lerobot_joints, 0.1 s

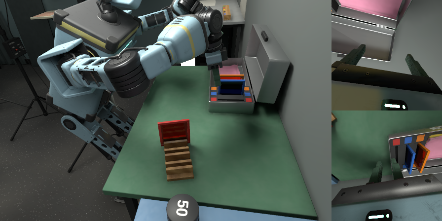R joints 133 35 -87 91 -87 93 -130, 581 -181 159, 19 2 -98, -9 100 1, 26. L joints 120 49 -67 118 55 -91 62, 588 227 222, 76 2 -65, -1 100 1, 110. Torso joints 365. Base. Camera 570 -889 542, -21 78 -58, 98 20 -9
{"right_j1.pos": 133.3, "right_j2.pos": 35.5, "right_j3.pos": -87.2, "right_j4.pos": 90.8, "right_j5.pos": -87.2, "right_j6.pos": 93.0, "right_j7.pos": -129.7, "right_grip.pos": 23, "left_j1.pos": 119.7, "left_j2.pos": 49.1, "left_j3.pos": -66.8, "left_j4.pos": 118.4, "left_j5.pos": 54.6, "left_j6.pos": -90.6, "left_j7.pos": 62.5, "left_grip.pos": 100, "t1.pos": 365.0, "forward.pos": 0.0, "left.pos": 0.0, "turn_left.pos": 0.0}

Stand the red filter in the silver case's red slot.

{"right_j1.pos": 134.1, "right_j2.pos": 44.4, "right_j3.pos": -86.8, "right_j4.pos": 98.9, "right_j5.pos": -85.5, "right_j6.pos": 93.8, "right_j7.pos": -132.9, "right_grip.pos": 23, "left_j1.pos": 119.8, "left_j2.pos": 49.0, "left_j3.pos": -66.8, "left_j4.pos": 118.4, "left_j5.pos": 54.7, "left_j6.pos": -90.7, "left_j7.pos": 62.5, "left_grip.pos": 100, "t1.pos": 364.7, "forward.pos": -0.1, "left.pos": 0.0, "turn_left.pos": 0.0}
